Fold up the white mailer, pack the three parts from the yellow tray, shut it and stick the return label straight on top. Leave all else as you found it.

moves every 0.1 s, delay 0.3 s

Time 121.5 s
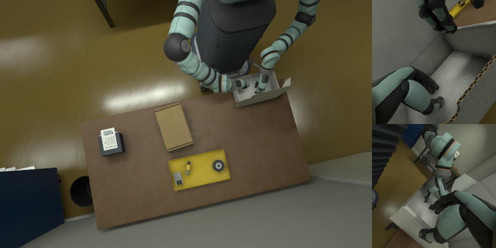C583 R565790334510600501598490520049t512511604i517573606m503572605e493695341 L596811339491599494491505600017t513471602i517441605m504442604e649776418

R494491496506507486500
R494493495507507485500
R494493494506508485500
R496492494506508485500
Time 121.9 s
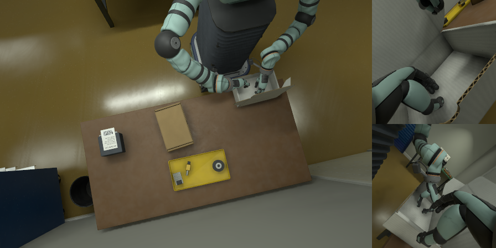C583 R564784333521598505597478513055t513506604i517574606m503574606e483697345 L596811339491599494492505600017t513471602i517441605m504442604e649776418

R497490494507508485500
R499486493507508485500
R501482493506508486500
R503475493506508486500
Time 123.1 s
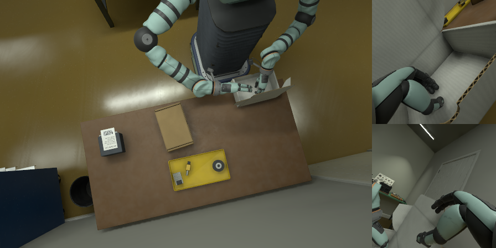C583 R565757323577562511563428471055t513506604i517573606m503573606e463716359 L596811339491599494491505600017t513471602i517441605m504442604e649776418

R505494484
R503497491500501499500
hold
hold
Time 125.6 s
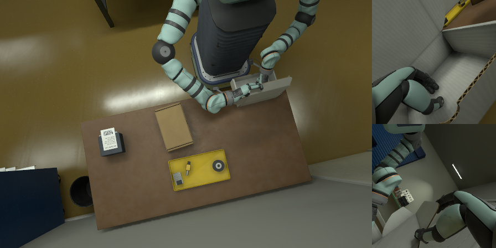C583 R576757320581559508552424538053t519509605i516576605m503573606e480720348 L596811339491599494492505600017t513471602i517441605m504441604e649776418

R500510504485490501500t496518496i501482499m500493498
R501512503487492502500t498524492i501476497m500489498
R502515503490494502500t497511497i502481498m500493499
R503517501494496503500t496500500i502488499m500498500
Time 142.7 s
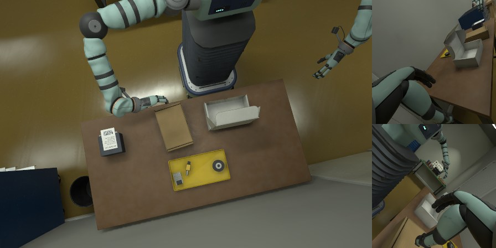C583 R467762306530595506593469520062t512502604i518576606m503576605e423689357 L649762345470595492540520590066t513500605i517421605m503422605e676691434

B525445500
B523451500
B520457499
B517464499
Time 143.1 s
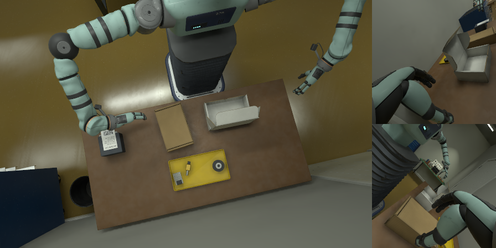C583 R443763288530595506593469520062t512502604i518576606m503576605e400689340 L625762327470595493540519590066t513500605i517421605m503422605e653691416

B513472500
B509481500
B504490500
hold
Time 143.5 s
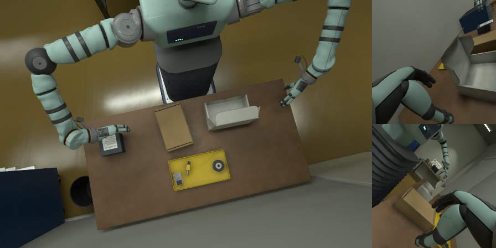C583 R426763275530595506593469520062t512502604i518576606m503576605e380689325 L608762314470595493540519590066t513500605i517421605m503422605e633691401

hold
hold
hold
hold
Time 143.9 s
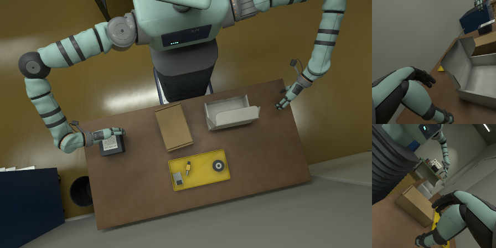C583 R424763274530595506593469520062t512502604i518576606m503576605e377689324 L606762313470595493540520589066t513500605i517421605m503422605e631691400

hold
hold
hold
hold
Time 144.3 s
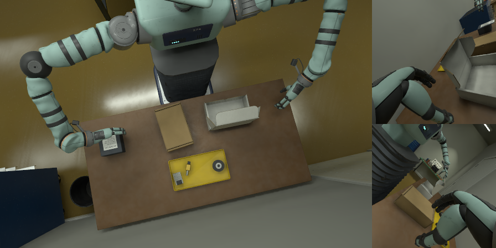C583 R424763274530595506593469520062t512502604i518576606m503576605e378689323 L606763313470595493540519589066t513500605i517421605m503422605e631691400

hold
R500502500e499506499 L499501501e501513505
R500510500e497517500 L499509501e503539512
R500519501501500500500e496526501 L500518501501500500500e503559515
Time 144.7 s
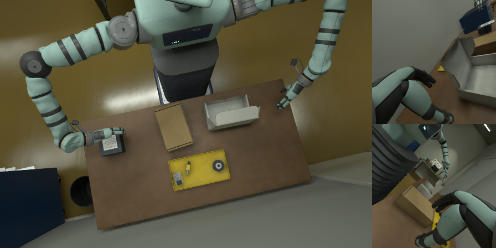C583 R424762274530595506593469520062t512502604i518576606m503576605e378689323 L606762313470595493540520589066t513500605i517421605m503422605e631691400

R500524501e496529500 L501524500e501565512
R500521500e497525500 L501522500e499555508
R500517501e498521500 L500517501e498544505
R500517502e498522501 L499518502e497545505
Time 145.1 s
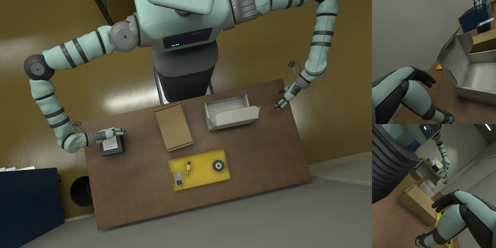C583 R424769274530595507593469520062t512502604i518576606m503576605e377696324 L606769313470595494540519590066t513500605i517421605m503422605e632706404

R499514501e498521502 L499515501499500500500e496545504
R500507501499500500500e499514503 L500506501e496537503
R500499502e499506503 L500499502e497520502
hold
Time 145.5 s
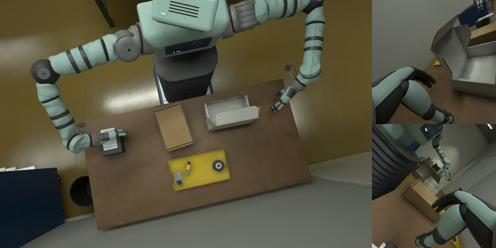C583 R424779274530595507593469520062t512502604i518576606m503576605e376706324 L606778313470595493540519590066t513500605i517421605m503422605e631728407

hold
R500501501
hold
R501500499500500499500
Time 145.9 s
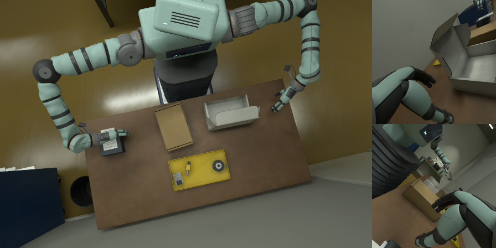C583 R424779274530595506593470520062t512502604i518576606m503576605e375709325 L606779313470595493540519590066t513500605i517421605m503422605e629738409

R505498497498501497500
R512496490495501494500
R521495481491502491500
R530492472488504487500
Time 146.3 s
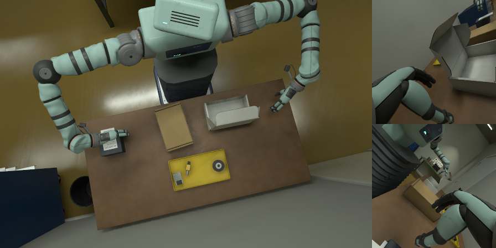C583 R425779273531595506593469520062t512502604i518576606m503576605e375710325 L606779313470595493540519590066t513500605i517421605m503422605e630738409

R538487464485507483500e505518485
R544482457483510480500e507518482
R547477451482513478500e510524478
R549473447482516477500e513527476
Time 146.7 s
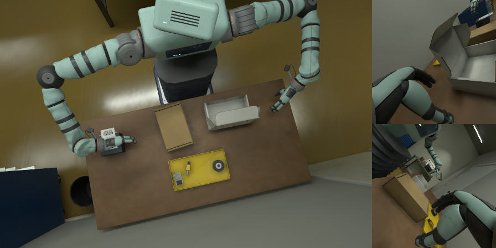C583 R436776263546588490588457521062t512502604i518576606m503576605e376715322 L606779313470595493540519590066t513500605i517421605m503422605e630738409

R548470443485520478500e517528474
R546471443489523480500e522529472
R545474445494524482500e526531473
R546482451501524486500e531530472
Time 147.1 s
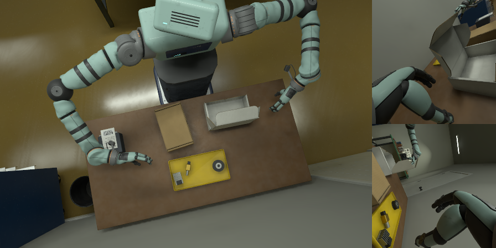C583 R460764236566560455572433517062t512502604i518576606m503576605e382727309 L606779313470595493540519590066t513500605i517421605m503422605e630738409

R549492458508521490500e536529472
R554500469514516494500e541527473
R561508483518509498500e545525476
R560516496518502507500e545520479
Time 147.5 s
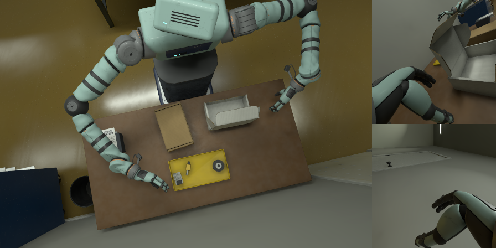C583 R478756215560547435560420498062t512502604i518576606m503576605e391736300 L606779313470595493540519590066t513500605i517421605m503422605e630738409

R541525503512498522500e536513485
R516530505504492533500e524507491
R496531507500488535500e514502495
R485529511500484532500e508503497
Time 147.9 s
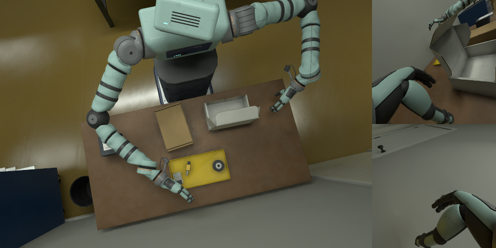C583 R504765208546569444568432472062t513502604i518576606m503576605e413747288 L606779313470595493540519590066t513500605i517421605m503422605e630738409

R482525514501481528500e506503499
R483521516501480523500e506503499
R485515516500480519500e506502499
R487510516500480515500e505502499
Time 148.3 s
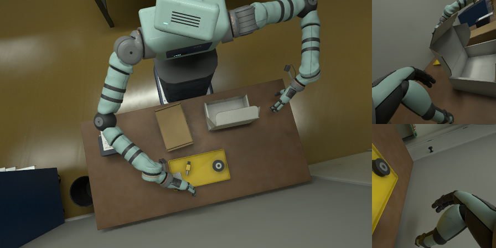C583 R500777212523584451594468488062t513502604i518576606m503576605e416748286 L606779313470595493540519590066t513500605i517421605m503422605e630738409

R489507514501482511500e505502498
R491504511500486508500e505501498
R494502508500490505500e504501499
R496500505500494503500
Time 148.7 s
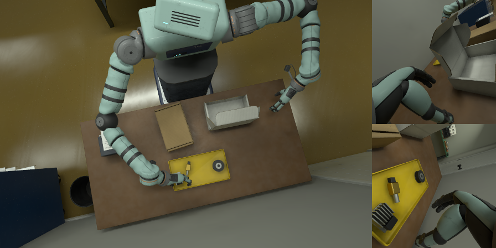C583 R494784219514589456598493519062t513502604i518576606m503576605e418749286 L606779313470595493540519590066t513500605i517421605m503422605e630738409

hold
hold
hold
hold
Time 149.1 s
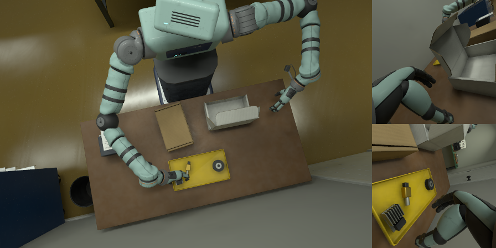C583 R492785221514590458595500532062t513502604i518576606m503576605e418750286 L606779313470595493540519590066t513500605i517421605m503422605e630738409

hold
R498499501
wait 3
R499515500
R499531500
R500534501
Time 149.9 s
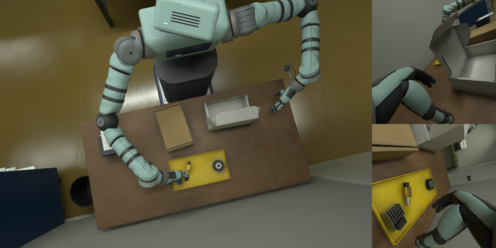C583 R491786221514590458595500531062t513502604i518576606m503576605e418750286 L606779313470595493540519590066t513500605i517421605m503422605e630738409

R500529501
R499525501
R499520502t500503500i500499500m501497500
R499515502t500505500i500497500m501495500
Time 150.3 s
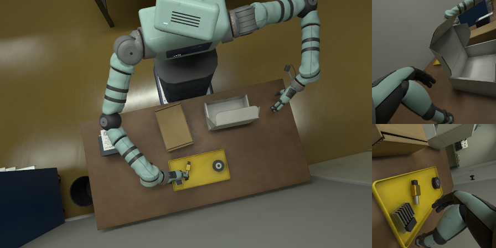C583 R491798221514590458595500532062t513502604i518576606m503576605e421757288 L606779313470595493540519590066t513500605i517421605m503422605e630738409

R499511501t500505500
R499508501t500505500i500497500m500495500
R499504501t500505500i500496500m500495500
R499501501m500495500
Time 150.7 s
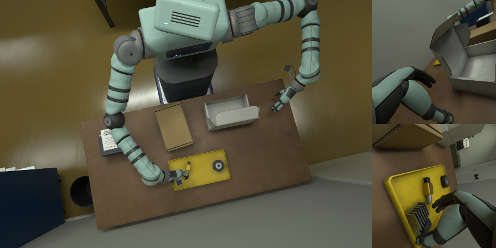C583 R491806221514590458595500531058t513504604i518575606m504574605e423760289 L606779313470595493540519590066t513500605i517421605m503422605e630738409

Rt501505500i500497500m500495500
Ri500496500m500495500
R500500500t502505500i500496500m500495500
Rt502500501i500496500m500495500
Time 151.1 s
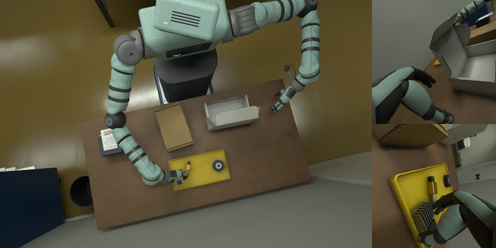C583 R491809221513590458595500531049t511508604i518571606m504568605e424761290 L606779313470595493540519590066t513500605i517421605m503422605e630738409

Ri500495500m500495500
Rt502500500i500495500m500495500
Rt502500500i500494500m500495500
Rt502499500i500494500m500494500
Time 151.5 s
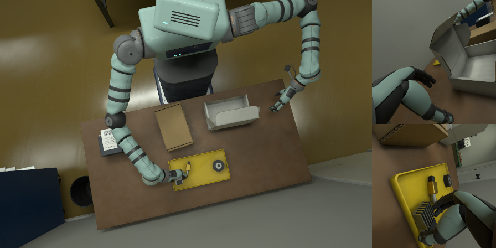C583 R491809221513590458595501531043t511508604i517566606m504561605e424761290 L606779313470595493540519590066t513500605i517421605m503422605e630738409

Ri500494500m500494500
Ri500494500m500494500
Ri500493500m500494500
Ri500493500m500494500
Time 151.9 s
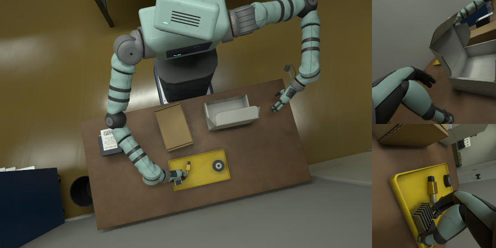C583 R491809221513590458595501531039t511507604i517560606m504556606e424761290 L606779313470595493540519590066t513500605i517421605m503422605e630738409

Ri500497499m500494499
Ri500499499m500494499
Rt501501500m500494499
Rt501510500i500492499m500497499
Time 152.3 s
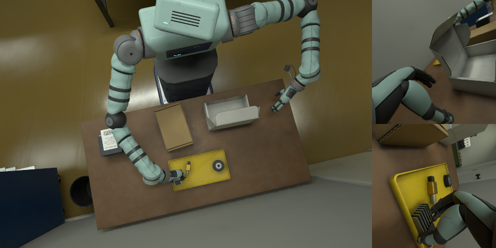C583 R491809221513590458595501531033t511506605i518554606m504549606e424761290 L606779313470595493540519590066t513500605i517421605m503422605e630738409

Rt502519499i500487497m500495497
Rt502526496i499484494m500493495
hold
R499497501t503526496i499482493m501491496
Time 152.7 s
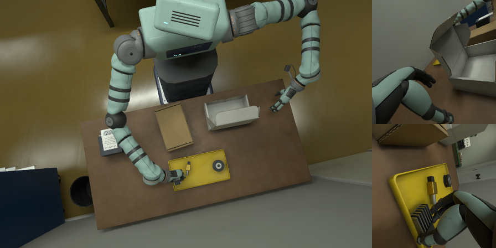C583 R492809221513590458595501531032t512505604i518553605m504547606e424761289 L606779313470595493540519590066t513500605i517421605m503422605e630738409

R499492501t503526496
R499480500t502522497i499484495m501492497
R499468502t501520498i498486495
R502461510t501523497i498485494
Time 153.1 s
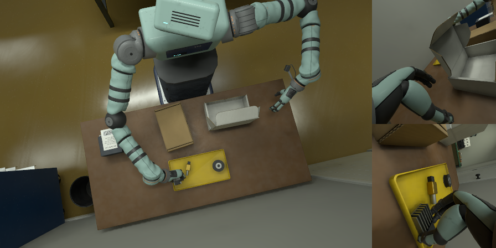C583 R491809221513590458595501531029t512507604i517552606m503546605e424761290 L606779313470595493540519590066t513500605i517421605m503422605e630738409

R505458518500501500500t501520498i499487495m499493497
R508465528t502522497i499486495
R511475536501501499500t502524496i498484494m500492496
R511485544501501499500t503527496i499483494m501491496
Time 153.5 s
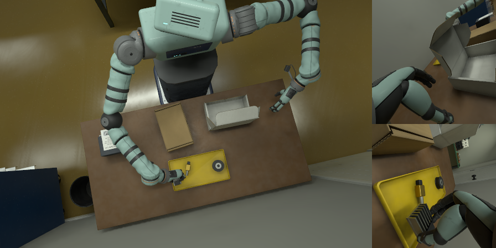C583 R492795224513590458595501531029t512506604i518551606m504546606e417754288 L606779313470595493540519590066t513500605i517421605m503422605e629738409

R511492549500501500500i499483493
R510495552500501500500t502526496
R510496553501501499500
R510497553
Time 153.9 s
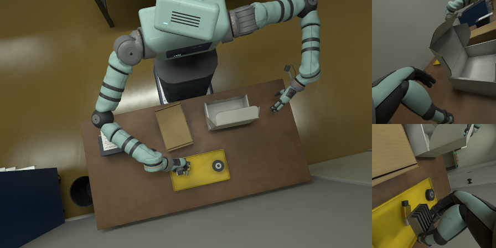C583 R496786238513590458596500529029t512507604i517551606m504546606e411752290 L606779313470595493540519590066t513500605i517421605m503422605e630738409

R510498553501501500500
R511498553
R512498553
R513498552501501500500
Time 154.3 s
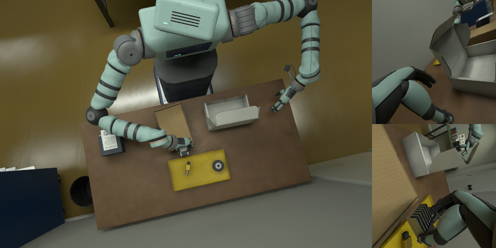C583 R501784260512590457596500527029t511506604i519551606m504546606e406752294 L606779313470595493540519590066t513500605i517421605m503422605e630738409

R515498550
R520498548500501499500
R524498543
R530498535501501500500
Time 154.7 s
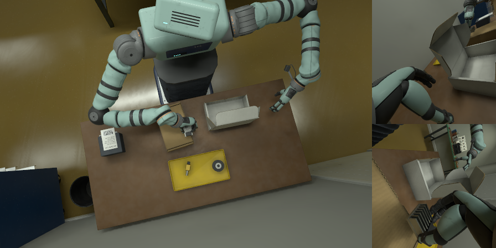C583 R507784283511590457597500526029t511506604i519551606m504546606e408756294 L606779313470595493540519590066t513500605i517421605m503422605e630738409

R536499526t504527496m500491495e553516495
R543500515500501500500
R547502506500501500500
R548504500500501500500
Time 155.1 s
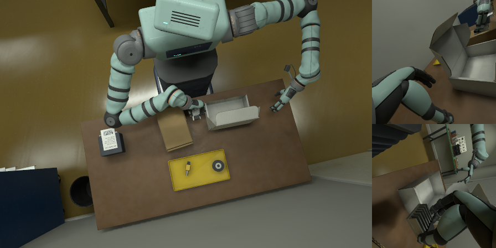C583 R520784303510590457597500524029t511506604i519551606m504546606e431766291 L606779313470595493540519590066t513500605i517421605m503422605e630738409

R547506497500501499500
R542510494500501499500
R534516492500501499500
R523524493500501499500
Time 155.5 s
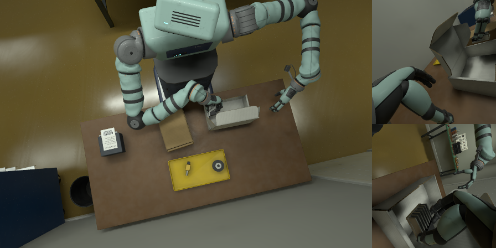C583 R538786305509590457598501522029t512506604i519551606m504545606e448767290 L606779313470595493540519590066t513500605i517421605m503422605e630738409

R512531495500501499500
R504533497
R499530499
R498522499
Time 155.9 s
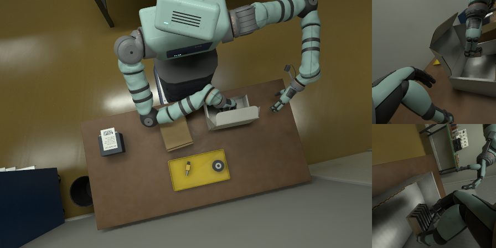C583 R554793303508590457598501520029t512506604i519551606m504545606e460769294 L606779313470595493540519590066t513500605i517421605m503422605e630738409

R498513500t502523497i498485494m500493496
R499506501t501521498i498487495m500494497
R499502500t501520498
hold
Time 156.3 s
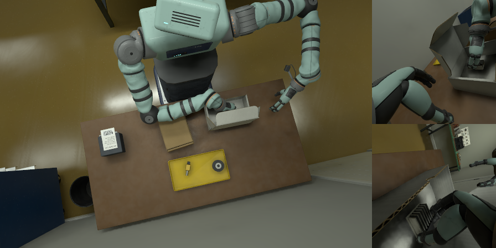C583 R555807302508590457598500520029t512506604i519551606m504545606e459774298 L606779313470595493540519590066t513500605i517421605m503422605e630738409

hold
hold
Rt500511500i500494498m500497499
Rt499500500i500499500m500499500
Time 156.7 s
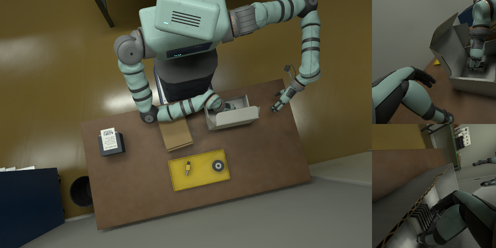C583 R555809302509590457598500520030t512506604i517551606m503545606e458775298 L606779313470595493540519590066t513500605i517421605m503422605e630738409

Rt500499500i500501500m500501500
Rt500499500i500502500m500502500
Rt501499500i500502500m500503500
Rt500498500i500503500m500503500
Rt501495499i500511499m500512499
Rt500492499i500519499m500520499
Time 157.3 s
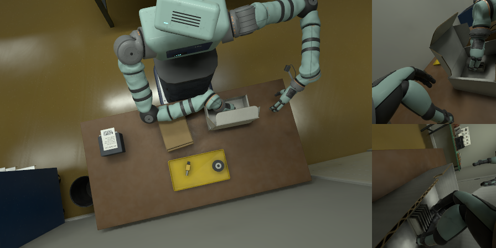C583 R555809302509590457598500520033t512504604i517552606m503547606e458775298 L606779313470595493540519590066t513500605i517421605m503422605e630738409

Rt500490499i500521499m500524499
Rt500494501m500519500
Rt500499501
Rt500503501
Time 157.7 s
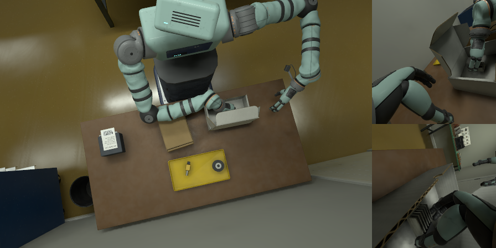C583 R555809302509590457598500520053t513498604i517566606m503562605e458775298 L606779313470595493540519590066t513500605i517421605m503422605e630738409

Rt500505500
Rt500505500m501501500
Rt500505500
Rt500504500
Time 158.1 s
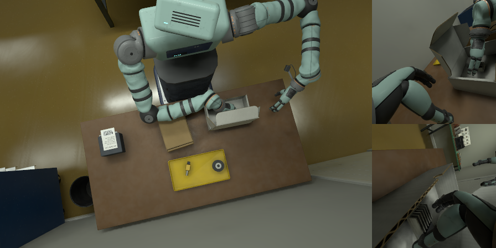C583 R555809302509590457598500520069t512494605i517577605m503576605e458775298 L606779313470595493540519590066t513500605i517421605m503422605e630738409

hold
Re501492494
Re503479483
Re506469477
Re508465477
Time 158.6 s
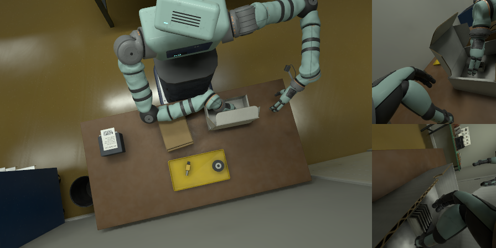C583 R555809302509590457598500520063t513501605i517577605m504577605e458775298 L606779313470595493540519590066t513500605i517421605m503422605e630738409

Re510463480
Re508472487
hold
hold
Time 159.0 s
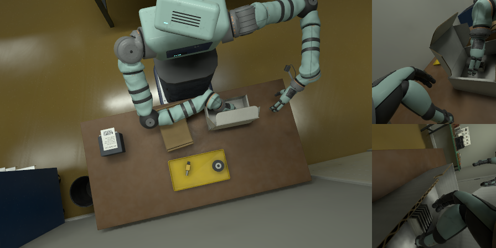C583 R556809302509590457598500520062t513502605i517577605m504577605e460763290 L606779313470595493540519590066t513500605i517421605m503422605e630738409

hold
R498481502
R496464504500501500500
R491462507503503500500e499480491
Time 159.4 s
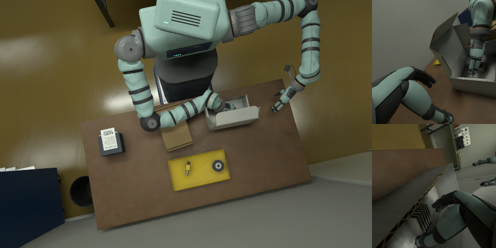C583 R555809302509590457598500520062t513502605i517577605m504577605e462756287 L606779313470595493540519590066t513500605i517421605m503422605e630738409

R485468510505506500500e495483492
R474475513508509500500
R462481513511512500500
R453488507512513501500
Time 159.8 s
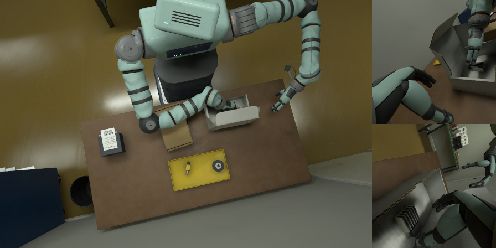C583 R554797303508591458598500518062t513502605i517577605m504577605e462750284 L606779313470595493540519590066t513500605i517421605m503422605e630738409

R448493501512513501500t500497500i500503500m500503500
R445496497511513501500t500491500i500508501m500509500
R446496491511513500500i500508500
R454496478508514500500
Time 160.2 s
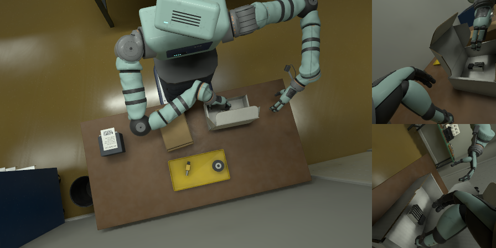C583 R535789308501596474600498499062t513502605i517577605m504577605e445748281 L606779313470595493540519590066t513500605i517421605m503422605e630738409

R464496465504514500500
R475497456502514499500
R486497451502514499500
R496497448502514499500
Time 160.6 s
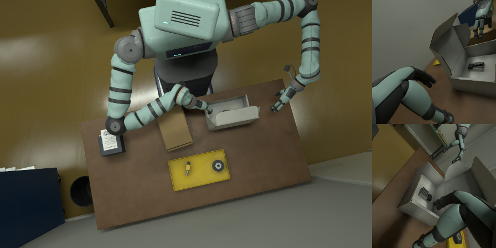C583 R516788303498599486598499481078t513493604i517583606m504585606e426746282 L606779313470595493540519590066t513500605i517421605m503422605e630738409

R504497447501514499500m499500500
R511497448501514499500
R515498449501514499500
R518499450501514499500
